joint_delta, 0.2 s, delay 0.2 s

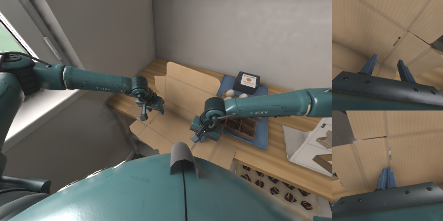R joints 86 35 -114 114 -104 68 -74, 369 -119 856, 0 0 -100, 40 92 0, 2. L joints 88 35 -110 104 -112 55 -117, 487 98 887, 29 -18 -94, 26 96 -10, 58. Torso joints 432. Base. Head 6 50. Camera 105 8 1355, 64 7 -77, 10 -99 0

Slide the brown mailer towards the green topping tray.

R499498499498498499500498 L485583548373710468340442 B500500500
